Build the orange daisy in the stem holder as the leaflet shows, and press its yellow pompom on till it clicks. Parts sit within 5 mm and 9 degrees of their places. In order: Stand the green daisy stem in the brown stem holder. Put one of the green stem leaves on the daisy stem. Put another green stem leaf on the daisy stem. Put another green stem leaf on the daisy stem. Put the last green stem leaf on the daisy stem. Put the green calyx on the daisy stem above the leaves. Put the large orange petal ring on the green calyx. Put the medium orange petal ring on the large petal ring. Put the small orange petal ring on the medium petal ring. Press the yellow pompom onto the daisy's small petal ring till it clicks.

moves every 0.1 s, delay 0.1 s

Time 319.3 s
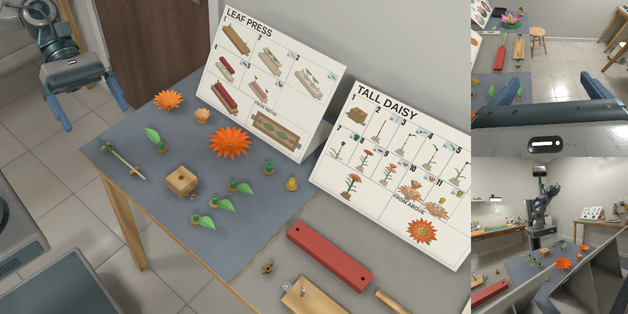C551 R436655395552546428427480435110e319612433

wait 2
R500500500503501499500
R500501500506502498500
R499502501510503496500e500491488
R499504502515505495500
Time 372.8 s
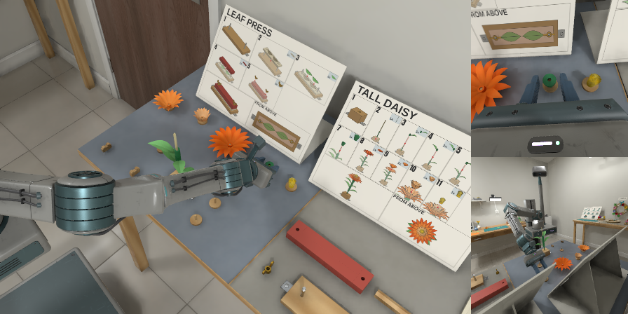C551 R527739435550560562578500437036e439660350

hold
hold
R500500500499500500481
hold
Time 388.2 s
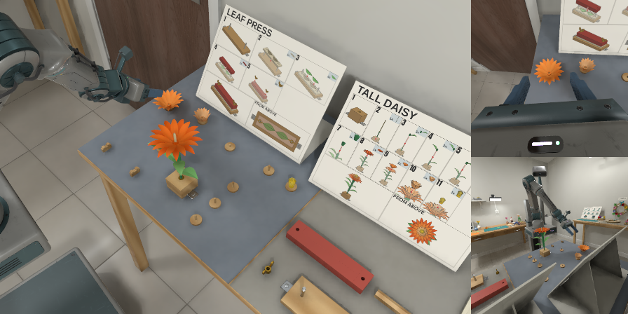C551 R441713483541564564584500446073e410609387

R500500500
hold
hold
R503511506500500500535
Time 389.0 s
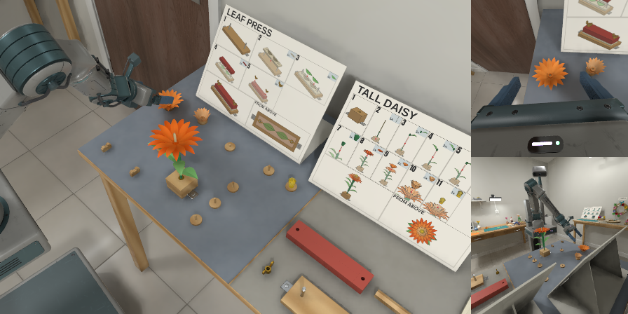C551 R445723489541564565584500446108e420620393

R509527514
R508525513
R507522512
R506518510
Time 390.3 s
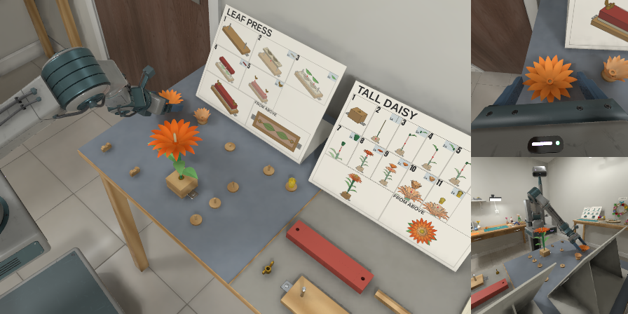C551 R450738497541564565585500447096e429635401

R500500500500500500493
R500500499500500500504
hold
R500500500
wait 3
R500492500
R500482499
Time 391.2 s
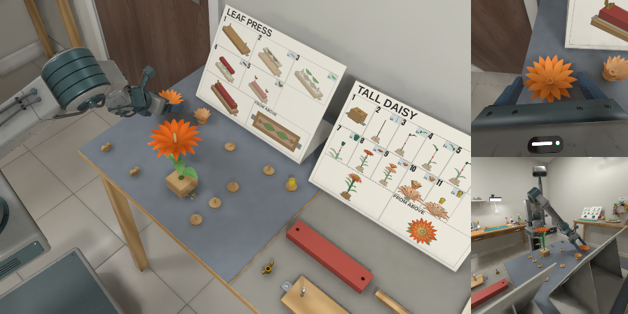C551 R450737497541564565585500447096e428634401

R501471497500501500500
R503464493500502500500
R507461484500504500500
R510462474500506500500
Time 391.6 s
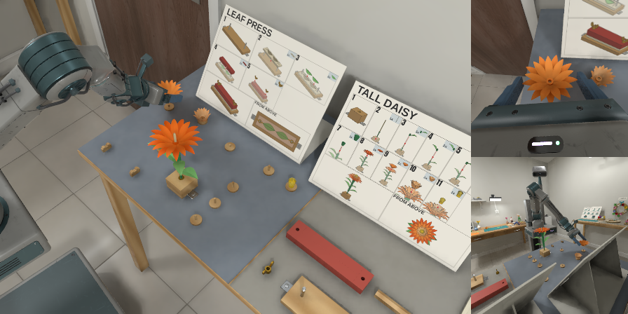C551 R451723493543564564583500444096e420621396

R513463467500508500500
R514463464500509500500
R513463463500509500500
R514464463499509500500
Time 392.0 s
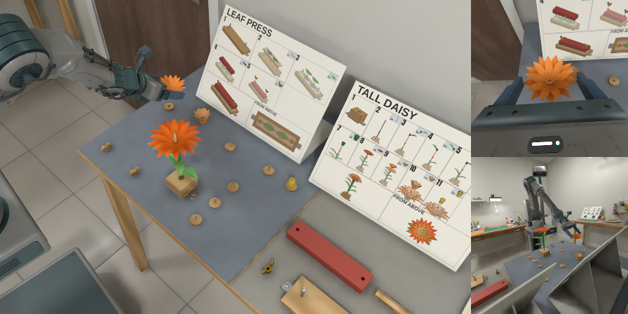C551 R456707478550564558575500434096e407607386

R514465462499509500500
R513466461500509500500
R513467459500510500500
R512470457500511500500
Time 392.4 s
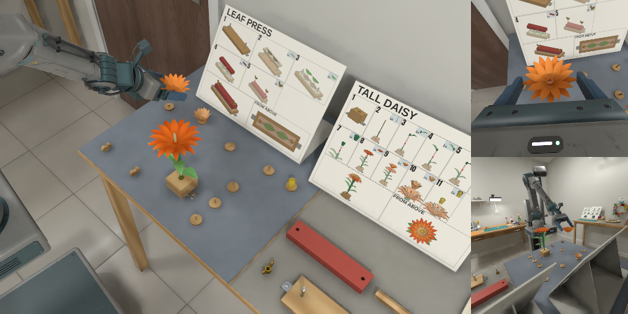C551 R462692461558564550566500424096e389596379

R510473455500512500500
R509476452500513500500
R508481449499514500500
R506487447499515500500
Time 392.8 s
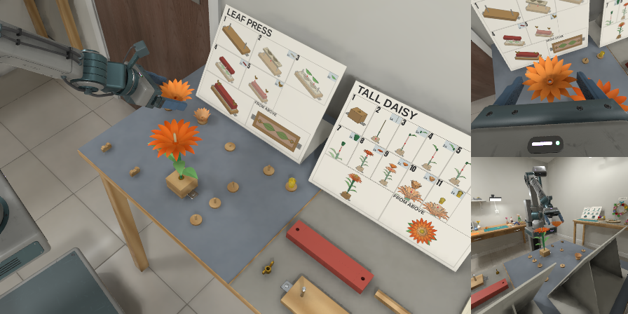C551 R465682441566564538550500413096e372589378

R503493446500515500500
R501498448500515500500
R500500464499510500500
R500501483499505500500
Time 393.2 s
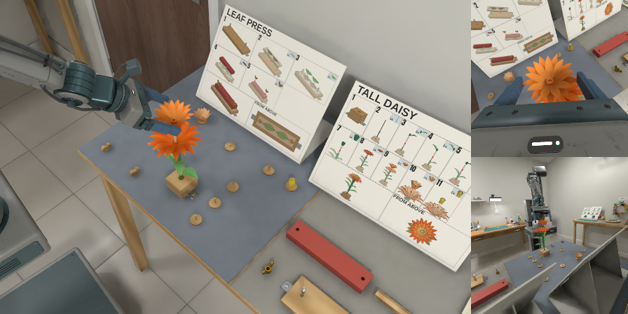C551 R466680421573564525533500405096e361587379

hold
R500500499
hold
hold
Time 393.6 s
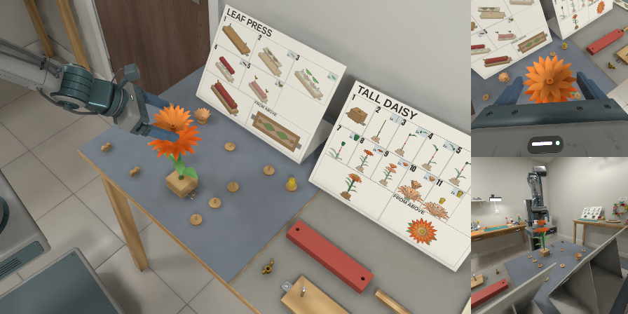C551 R466680419573564523531499405096e361587379

R500507500
R500513500
R500514500
R500512500
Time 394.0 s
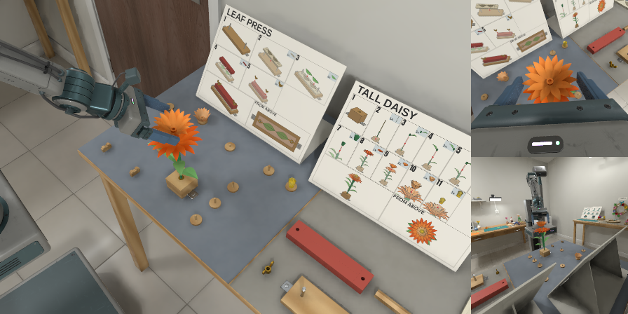C551 R466685419573564523531499405096e365588377

R500512501
R500513502
R500513502
R499511501
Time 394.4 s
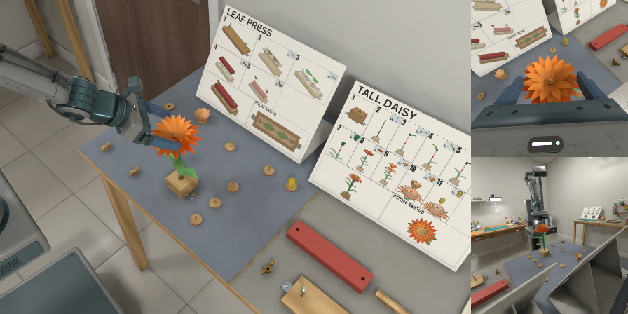C551 R466690420573564523531499405096e371589375

R499507501
hold
hold
hold
R500500500500500500514
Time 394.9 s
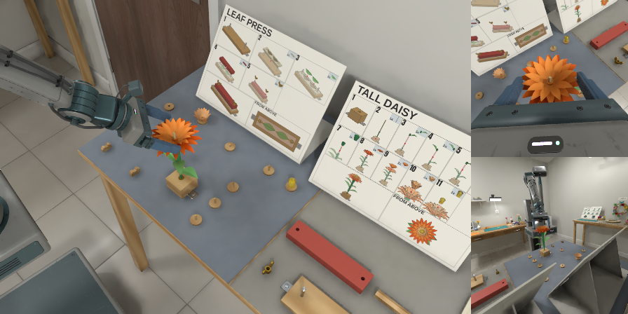C551 R466691420573564523531499405096e373590374

R500500500500500500509
hold
hold
hold
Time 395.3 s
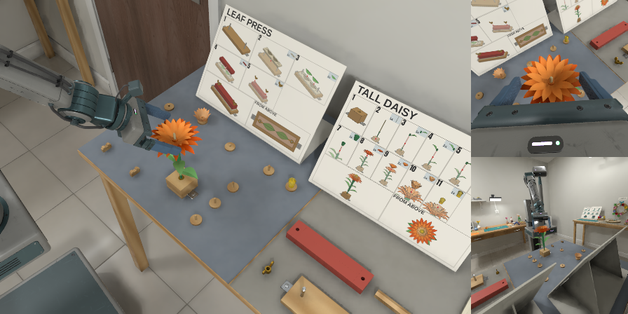C551 R466692420573564523531499405105e373590374

hold
R495484499
R490469500
R492471510500501499500
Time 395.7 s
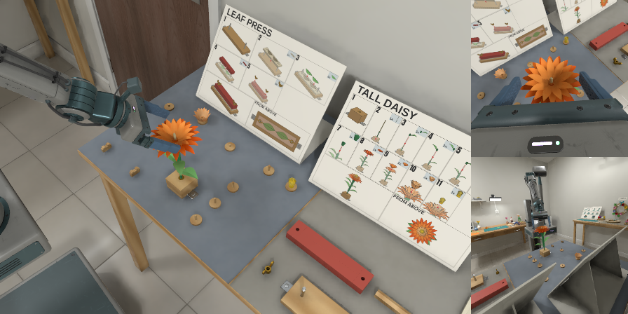C551 R464685420573564523531499405105e363588378

R499483521
R505490528
R507492536
R508495545
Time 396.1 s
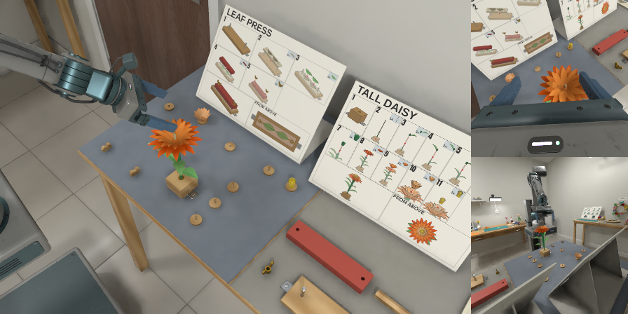C551 R465679432574564523530500405105e364588380

R511501549
R510507549
R508516546501500499500e551517507
R507525543
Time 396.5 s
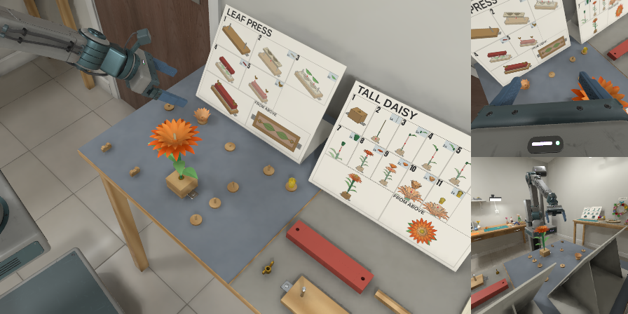C551 R469682453573564523530500405105e384593382

R506533537
R503538534
R502541530
R502543527
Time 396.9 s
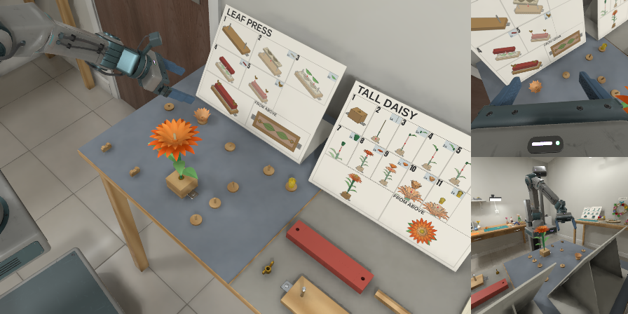C551 R471698467574563523530500405105e404605391

R501545524
R500545522
R500546520e530538522
R499545518
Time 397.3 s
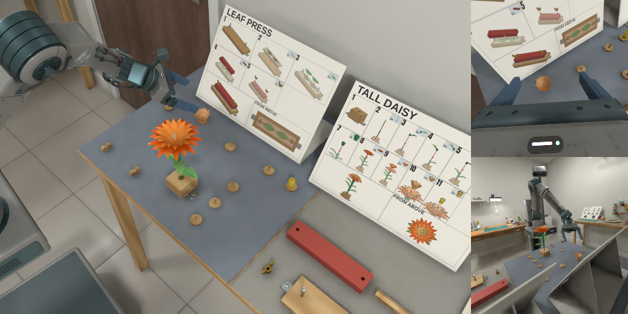C551 R472720478574563523530501404105e418620401

R500532512
R499514506
R499503501
hold
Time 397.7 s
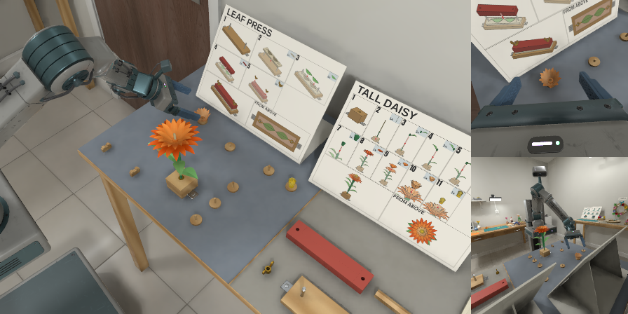C551 R472726481574563523530501405105e422627405

hold
hold
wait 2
R506509502500500500460
R511518504500500500460
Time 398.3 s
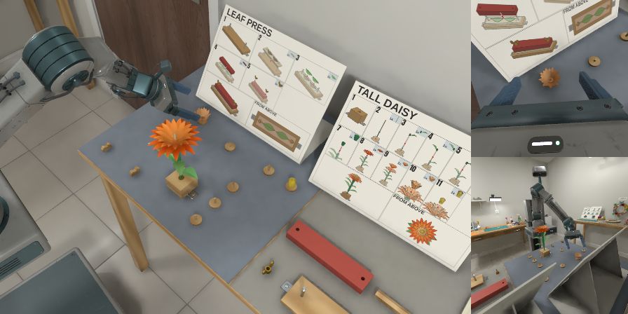C551 R472727481574563524530501405088e423628406

R511521504500499500474
R509516503
R507512502
R506511502
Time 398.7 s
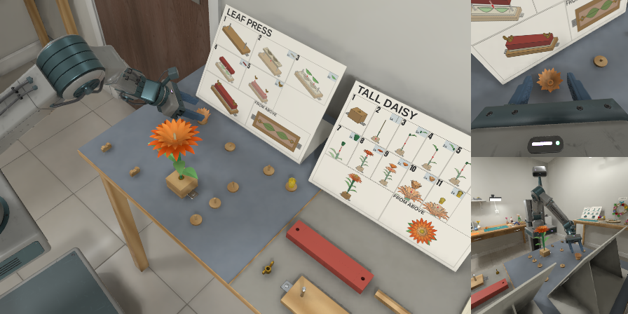C551 R476734482574563524530501405062e426635408

hold
R501501500
hold
hold
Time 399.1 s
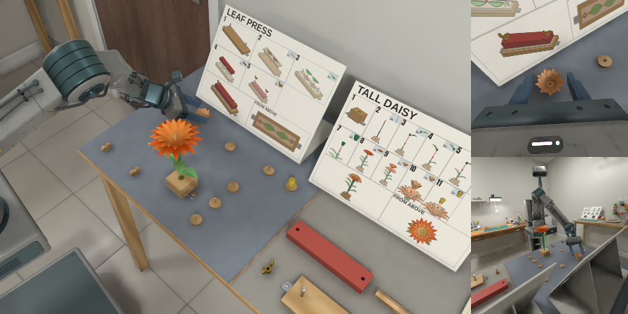C551 R478736483574563524531501405062e427636408

R500500500500500500486
hold
hold
hold
hold
R500500500500500500493
R500500500500500500504
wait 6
R500492500
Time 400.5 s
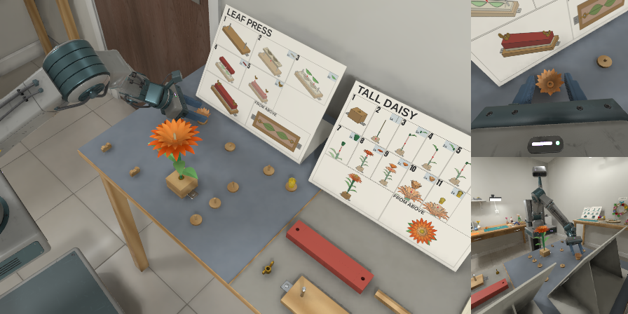C551 R478736483574563524531501405053e427636408

R500482499
R500469496
R500459492
R498455484
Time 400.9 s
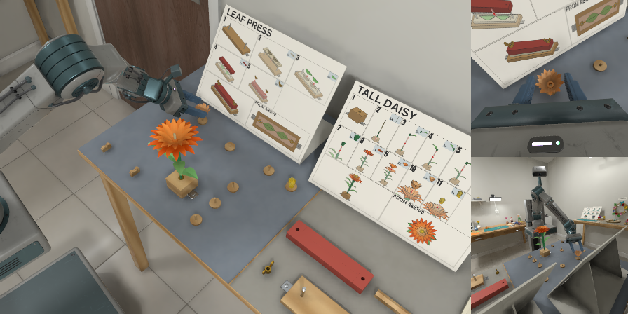C551 R478727482574563524531501405053e422627404

R496455476
R496455471
R495455469e470463469
R495455468
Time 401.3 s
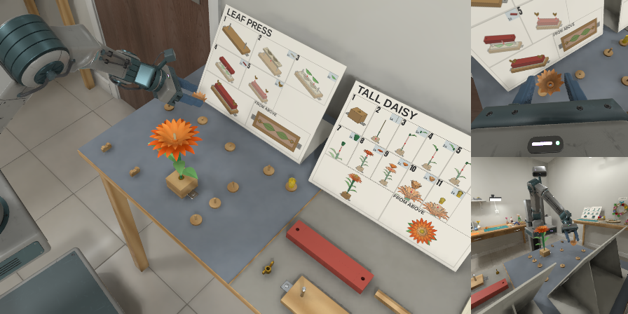C551 R476707471574563524531501405053e410611393

R496456467
R495457466
R494458464500499500500
R494462460
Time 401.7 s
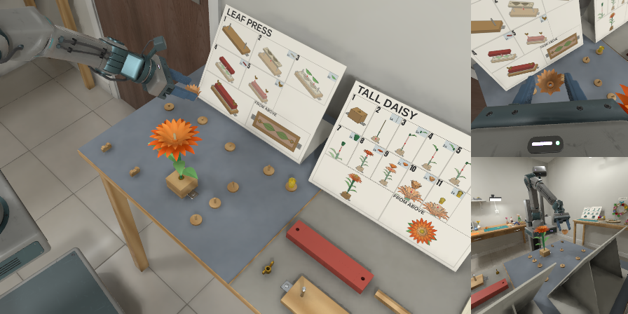C551 R473686455574563525532500405053e390596382

R494467457
R493475453
R493483451
R494494460
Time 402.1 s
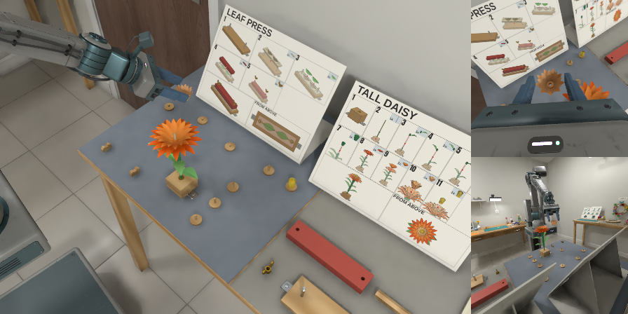C551 R470676438574563525532500405053e367588379

R496503472
R497507477499501500500
R497506477
R496505480500501500500
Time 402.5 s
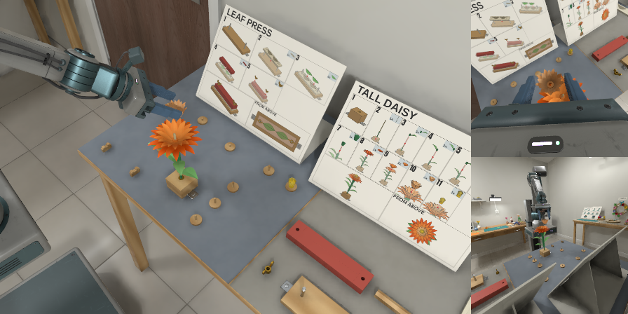C551 R468676425574563524532499405053e361588379

R497505487
R499503493
hold
hold
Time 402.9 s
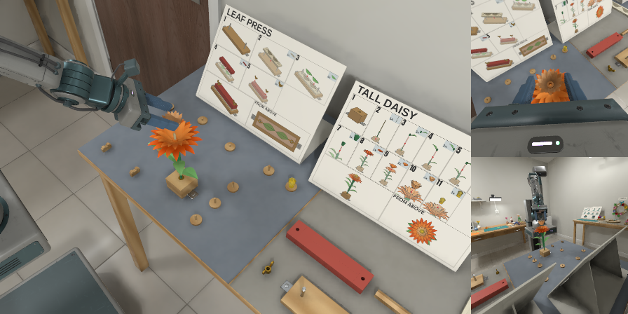C551 R467678420574563524531499405053e360587379

hold
R500507499
R500512499501500499500
R501512500
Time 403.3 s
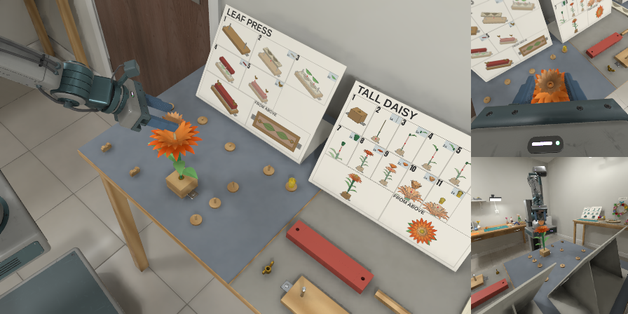C551 R467680420574563524531499405053e362588378

R500510501
R499509501
R499509500
R500510501
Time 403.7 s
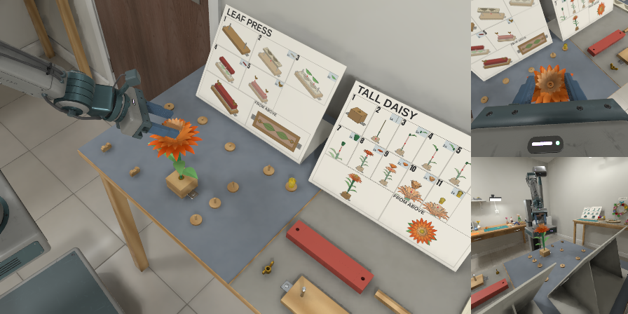C551 R467685420575562524531500405053e366588376

R500509502
R500506502
hold
hold
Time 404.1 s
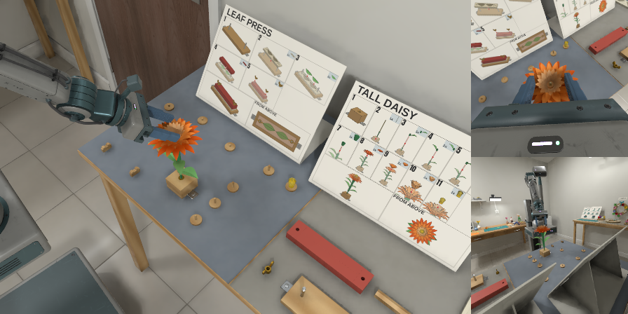C551 R467687420575562524531500405053e369589376

hold
R500500500500500500514
R500500500500500500505
hold
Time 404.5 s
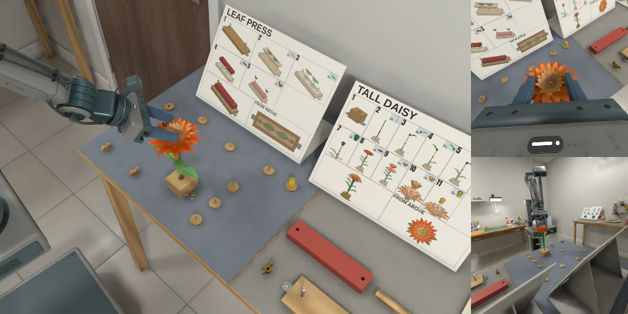C551 R467687420575562524531500405058e369589376

hold
hold
hold
R498481498500499500500
R500467497500498500500
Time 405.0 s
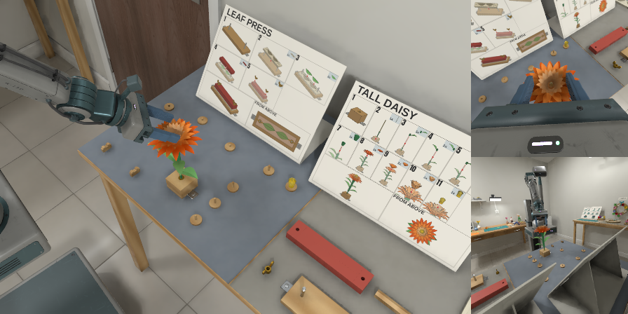C551 R467687420574562524531500405058e366588377

R515475496500495500500
R537493496500491500500
R552506494501489500500
R551511496501489499500
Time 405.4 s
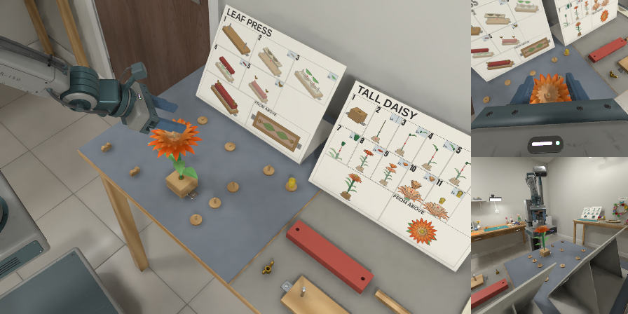C551 R480679418571562533542500409058e374590369

R548515498500489499500
R548520499500489499500
R547525498501491499500
R544528499501492499500
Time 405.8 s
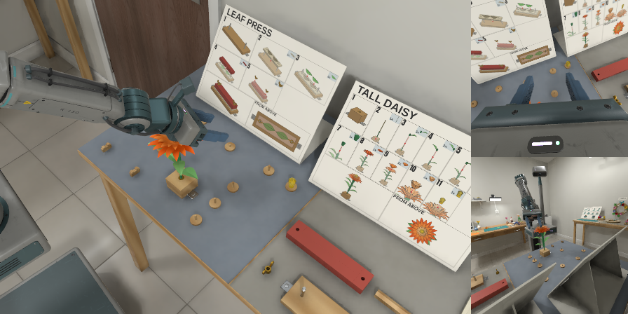C551 R498686417567562542554500416058e398603354

R541532500501493499500
R539535500500495499500
R537538501500496499500
R535539503501496499500
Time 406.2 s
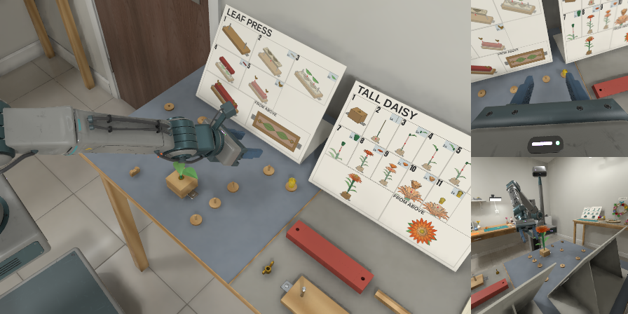C551 R516699416563561548561500421058e417621348

R534541502501496499500
R533542501
R530544503500498499500
R527541504500498499500
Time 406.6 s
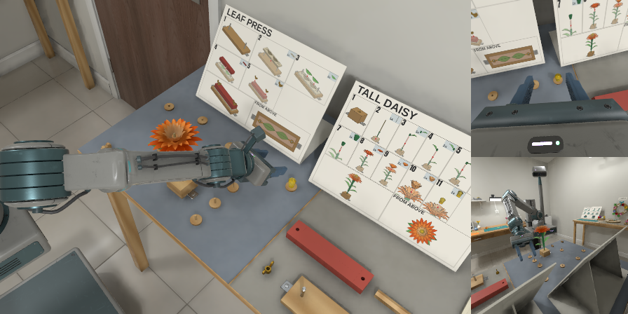C551 R532719416561560552565499424058e431642346

R518528502
R508513502
hold
R500500501
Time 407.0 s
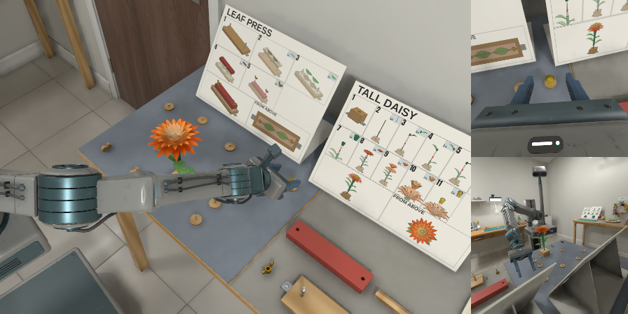C551 R537727417561560553566499425058e435651347

hold
R500500500
R501502501501500500474
R505509504
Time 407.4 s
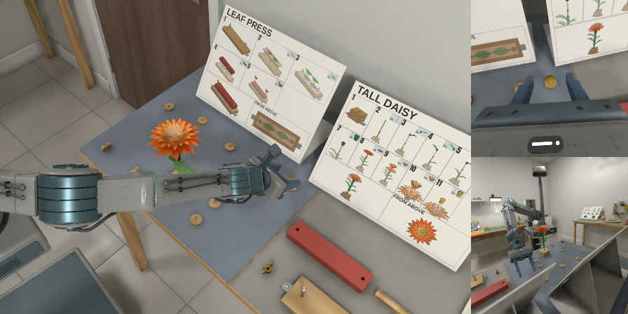C551 R538728417561559553566500425040e435651347

R508517508500500500500
R509518509
R507515507
R506512505
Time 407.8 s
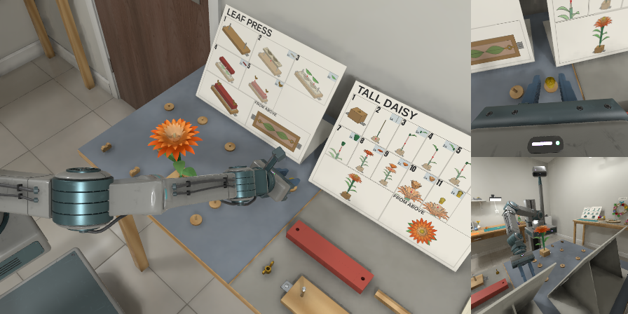C551 R541734420561559553566500425032e438658350

R505511505
R503506503
hold
hold
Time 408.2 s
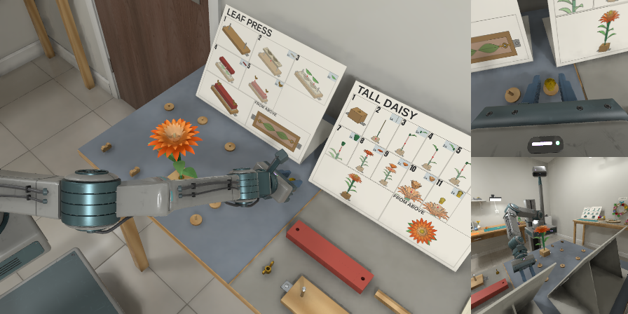C551 R543737421561559553566500425032e439661352

hold
R500500500500500500479
hold
hold
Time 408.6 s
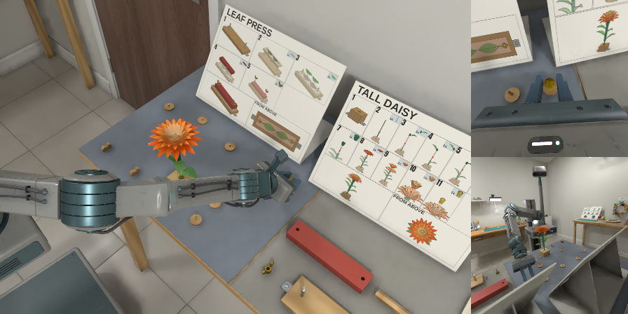C551 R542737421561559553566500425020e439661352

hold
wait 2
R500490500
R500479500
R497468500
